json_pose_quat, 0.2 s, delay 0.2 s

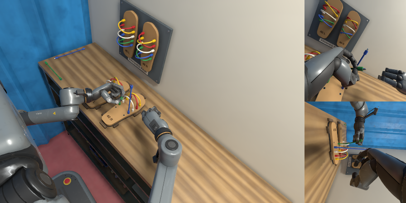R 563 -137 137, 76 41 -50, -30 91 30, 8, tips 17 29 108, 25 64 109, 6 44 75, -13 40 67. L 497 12 147, 51 -81 -29, -86 -47 -20, 0, tips 18 -37 107, 24 -50 108, 6 -45 63, -14 -43 56. Base. Camera 166 -424 779, 51 42 -75, 75 -65 15
{"right": {"position": [0.563, -0.137, 0.137], "rotation": [0.455, -0.064, 0.864, 0.205], "gripper": 0.008, "thumb": [0.017, 0.029, 0.108], "index": [0.025, 0.064, 0.109], "middle": [0.006, 0.044, 0.075], "ring": [-0.013, 0.040, 0.067]}, "left": {"position": [0.497, 0.012, 0.147], "rotation": [0.230, 0.660, -0.458, 0.549], "gripper": 0.000, "thumb": [0.018, -0.037, 0.107], "index": [0.024, -0.050, 0.108], "middle": [0.006, -0.045, 0.063], "ring": [-0.014, -0.043, 0.056]}, "base": [0.000, 0.000, 0.000]}

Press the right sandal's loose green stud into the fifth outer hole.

{"right": {"position": [0.562, -0.137, 0.137], "gripper": 0.009, "thumb": [0.017, 0.028, 0.108], "index": [0.026, 0.064, 0.109]}, "left": {"position": [0.487, -0.007, 0.123], "rotation": [0.064, 0.639, -0.610, 0.464], "thumb": [0.023, -0.064, 0.088], "index": [0.022, -0.026, 0.086], "middle": [0.006, -0.045, 0.064], "ring": [-0.013, -0.042, 0.056]}}
